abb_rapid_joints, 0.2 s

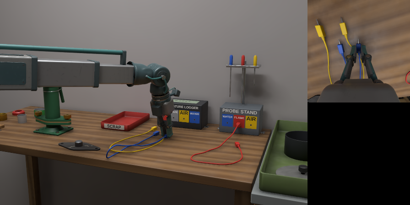R joints -37 85 163 103 7 -71 -27, 653 490 21, 12 23 -97, 89 -45 0, 12. Torso joints 674. Base. Camera 791 -766 400, -14 97 -21, 99 14 -1
MoveAbsJ [-37.3,85.0,163.0,102.8,6.7,-71.5,-27.2], vmax, fine, tool0;
g_MoveTo 11.8;
Set_torso [674.4];
Set_base [0.0,0.0,0.0];

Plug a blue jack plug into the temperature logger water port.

MoveAbsJ [-37.2,86.5,163.2,103.2,6.8,-73.0,-27.6], vmax, fine, tool0;
g_MoveTo 0.0;
